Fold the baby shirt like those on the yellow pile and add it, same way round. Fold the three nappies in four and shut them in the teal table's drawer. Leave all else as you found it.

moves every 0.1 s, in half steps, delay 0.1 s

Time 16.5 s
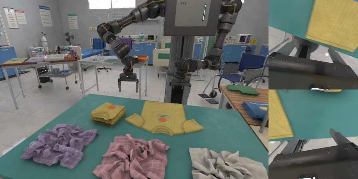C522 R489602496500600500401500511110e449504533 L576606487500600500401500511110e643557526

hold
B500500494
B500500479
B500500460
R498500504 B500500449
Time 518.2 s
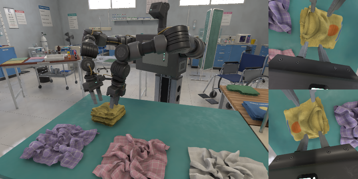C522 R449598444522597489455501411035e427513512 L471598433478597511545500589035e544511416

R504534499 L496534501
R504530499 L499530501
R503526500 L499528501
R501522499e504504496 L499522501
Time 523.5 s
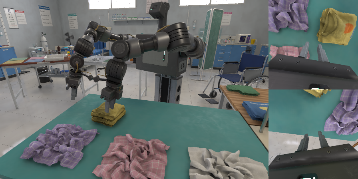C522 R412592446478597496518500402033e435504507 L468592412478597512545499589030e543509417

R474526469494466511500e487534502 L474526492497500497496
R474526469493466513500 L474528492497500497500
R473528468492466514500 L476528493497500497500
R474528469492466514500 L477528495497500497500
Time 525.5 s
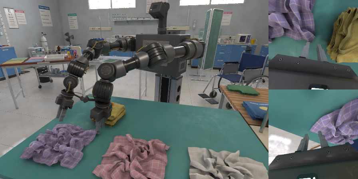C522 R395615428467589470567500426033e434529504 L456615409483598509544500590026e523529432

hold
hold
R499506499 L499506499
R494514497 L499514499
R491522494 L497524500
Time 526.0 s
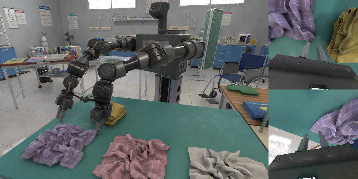C522 R395616427467589470567500426033e434530504 L456616409483598509544500590026e523529432

R489526492 L497528500
R491522492500498500500 L497526500
R493518493 L499520499
L500512500
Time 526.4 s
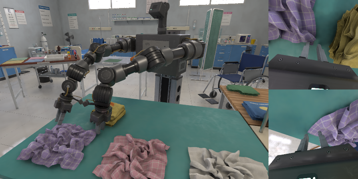C522 R394620426467589470567500426033e437535502 L456621409483598509545499590026e522533434

hold
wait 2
R500500500 L499500501
R500502500 L499504501
R499504499 L499506501
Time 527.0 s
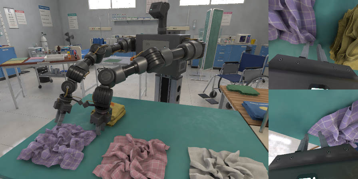C522 R393621426467589470568500426033e438536501 L456622409483598509544500590026e521535434

L500506500
R500504497 L500506500
L500506500
R500502500 L499506501
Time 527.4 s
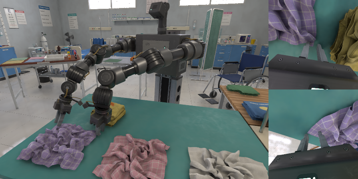C522 R393622425467589470568500426033e438537501 L456623409483598509545500590026e521536435

R497500500 L500506500
R497502500500500500494 L500508500
R499504499 L500506500
hold
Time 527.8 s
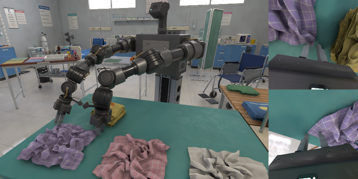C522 R393622425467589470568500426029e439538500 L455623409483598509544500590026e521537436

R497504497
R497506497500500500496
hold
hold
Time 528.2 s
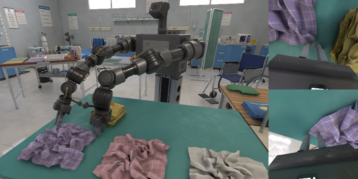C522 R392622425467589469568500426023e440539500 L455623409483598509544500590026e520537436

hold
R500506500500500500496 L501508501500500500495
hold
L501506501
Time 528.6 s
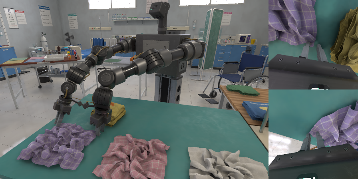C522 R392622425467589469568500426020e440539500 L455623409483598508544500590026e521537436

hold
R499506499500502500496 L500506500501500499495
L500508500
hold
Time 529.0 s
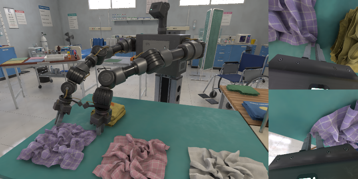C522 R392622425466589469567500426016e440539500 L455623409482598508545501590016e521537435

hold
R500508500501500499496 L501506501501500499496
hold
L501508501
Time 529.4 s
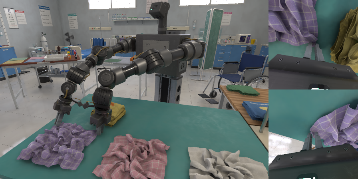C522 R392622425466589469567500426012e440539500 L455623409483598508544500590012e521537436

hold
R500508500500498500497 L501508501500500500497
hold
L501506501
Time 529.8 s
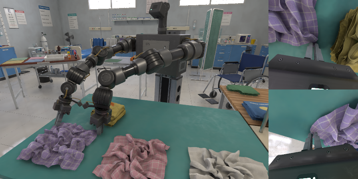C522 R392622425466589469567500426008e440540499 L455623409483598508544500590008e521537436

hold
R501508501501500499497 L500508500501500499497
hold
R501508501501502499505 L500508500501500499507
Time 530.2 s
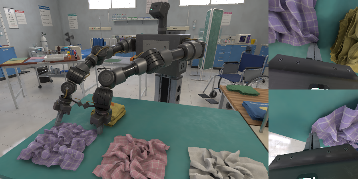C522 R392622425467589469568500426002e440539500 L455623409482598508545500590000e521537435

R500508500
hold
L500506500
R500508500500498500495 L500506500500500500495
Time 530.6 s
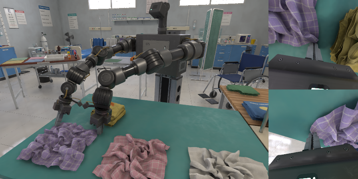C522 R392622425467589469567500426004e440540499 L455623409483598509545500589004e520537436

L500508500
hold
hold
L500506500
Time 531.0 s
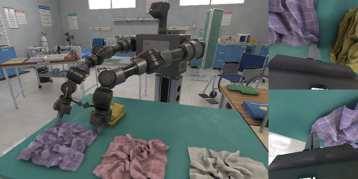C522 R392622425466589469568499426002e440539500 L455623409483598509545500589000e521537436

hold
L500508500
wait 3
L500502500501500499510
L503496500501500499509
L504488499
L504480499500500500506
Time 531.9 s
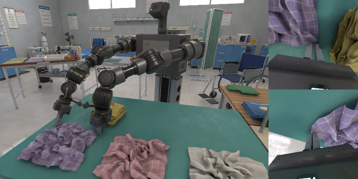C522 R392622425467589469568499426002e440539500 L456623409483598509545499589010e520537436

L504478499
L504476501500500500517
L507478501
L507480501500500500505
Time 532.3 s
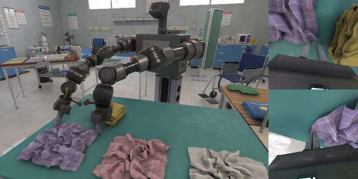C522 R392622425467589469568499426002e440539500 L457619409483598509545500589025e522533433

L506484500
L504488501
hold
hold
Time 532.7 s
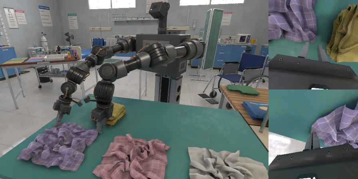C522 R392622425467589469568499426002e440539500 L458616409483598509545500590030e525529430

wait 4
L499502499
hold
hold
hold
L497506503490500496497
L497510506480500492500
L496516510473498490500
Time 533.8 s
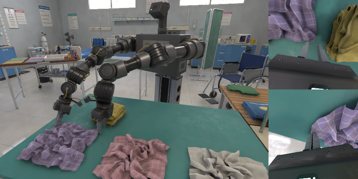C522 R392622425467589469568500426002e440539500 L458616409483598508545501590030e524529430

L499518507474498489500
L497522506482498490500
R499508501503502500500 L496524501489500492500
L494522500496500493500
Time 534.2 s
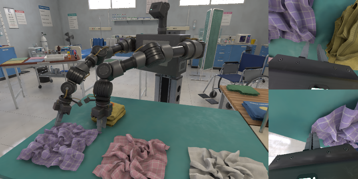C522 R392622425467589469568499426002e440539500 L457619411490599492544512589027e520529436

L496518499
R501508501 L497510497
L499506499
hold
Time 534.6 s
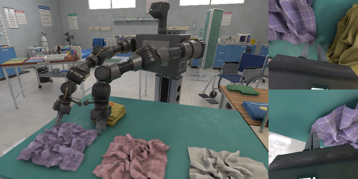C522 R392622425466589470567500426002e441540499 L457622411493599490545512589027e517533441

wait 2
L500502500
L500504500
L499506499
L499508499
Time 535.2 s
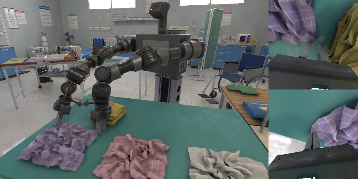C522 R392622425466589470567500426002e441540499 L457623411493599490545512589027e517534441

hold
L499508499
hold
hold
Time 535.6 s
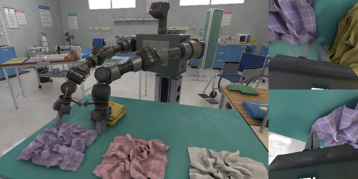C522 R392622425466589469567500426002e441540499 L457623411493599490545512589027e516535441

L499506499500500500495
hold
hold
hold
L499506499
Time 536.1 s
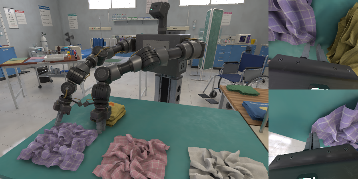C522 R392622425466589469567500426002e441540499 L457623411493599491545511589022e516535442

hold
L499506499499500501496
hold
L496504496499500501495
hold
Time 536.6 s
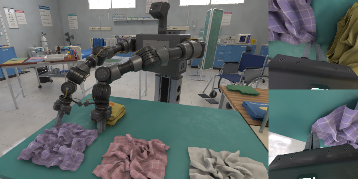C522 R392622425466589469567500426002e441540499 L457623411493599490545512589014e517534441

L497506497
hold
L497506497500500500496
hold
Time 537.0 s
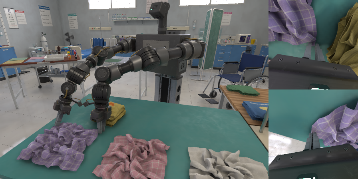C522 R392622425466589470567500426002e441540499 L457623411493599490545512589009e517535441

hold
hold
L497504497499500501497
hold
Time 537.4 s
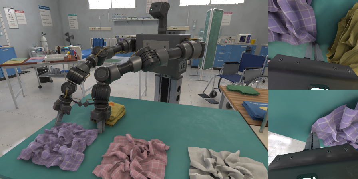C522 R392622425466589470567500426002e441540499 L457623411493599491545511589003e516535442

L499506499500500500505
hold
L499506499500500500495
hold
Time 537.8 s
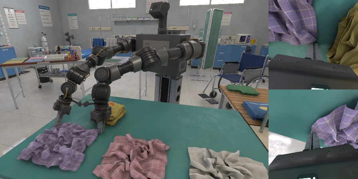C522 R392622425466589470567500426002e441540499 L457623411493599490544512589005e516535442

hold
hold
hold
hold
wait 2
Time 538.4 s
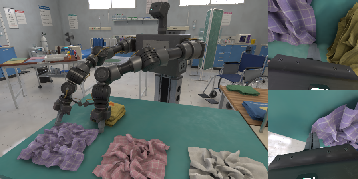C522 R392622425466589470567500426002e441540499 L457623411493599491544512589000e516535442

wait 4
L499498496501500501500
L499490496506500503510
L501482496509500503507
L503476497513502504513
L506474497514502506500
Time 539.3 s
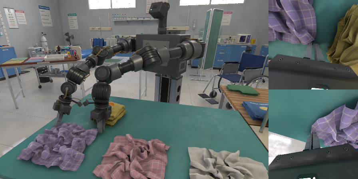C522 R392622425466589470567500426002e441540499 L457621411492599494544509589009e517534440

L506474497514504508522
L508474494516506510500
L508476491516508510513
L508478491513506510500
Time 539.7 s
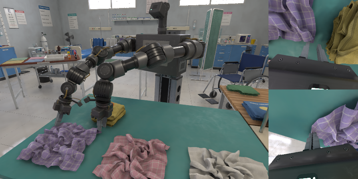C522 R392622425466589470567500426002e441540499 L458616410486599504547503588033e522529433

L507482493511506508500
hold
hold
hold
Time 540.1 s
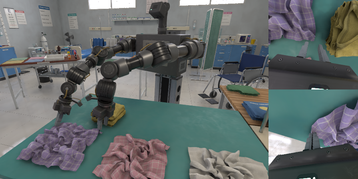C522 R392622425466589470567500426002e441540499 L459613409482598511550500587034e527527427

hold
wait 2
L501502499
hold
hold
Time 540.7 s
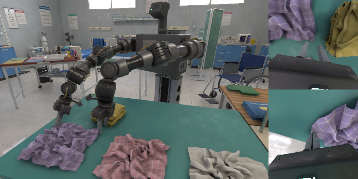C522 R392622425466589470567500426002e441540499 L459613409482598511550500587034e527527427

hold
L494506500497492497500
L490508501496484493496
L486514503491476489500
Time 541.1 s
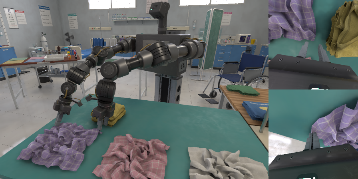C522 R392622425466589470567500426002e441540499 L459614409483598509547500588034e527527427

L483516503490472487495
L486520503490474487500
L486520503491478492500
L490522501494486494500
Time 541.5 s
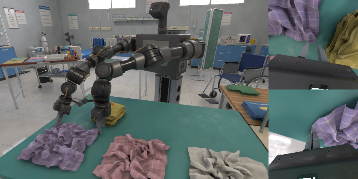C522 R392622425466589470567500426002e441540499 L457617410490599501532502595029e519532437

L493524501496492496500
L494526500
L494522500500498497500
hold
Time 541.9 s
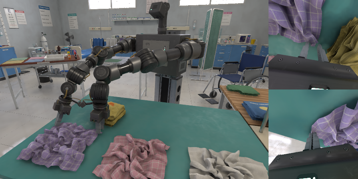C522 R392622425466589470567500426002e441540499 L456621410492600499527504596029e515538445

hold
hold
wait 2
L500504500
L500506500
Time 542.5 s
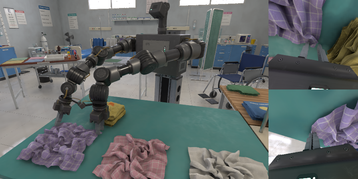C522 R392622425466589470567500426002e441540499 L455622410493600499527503596029e514540446

L500508500
L499506499
L499506499
L499506499
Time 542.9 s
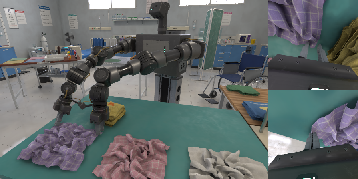C522 R392622425466589470567500426002e441540499 L455623410493600499527503596029e514541447

L499508499
L499508499500500500496
hold
L499506499
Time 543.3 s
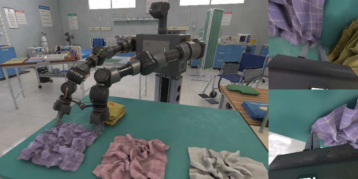C522 R392622425466589469567500426002e441540499 L455623410493600499527503596026e514541447

L497506497499500501497
L497504497499500501494
hold
L497506497
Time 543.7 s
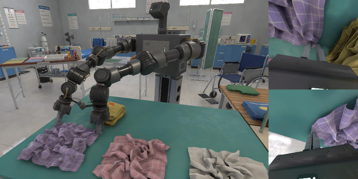C522 R392622425466589470567500426002e441540499 L455623410492600499527503596020e514541447

hold
L497506497500500500496
hold
L499504499
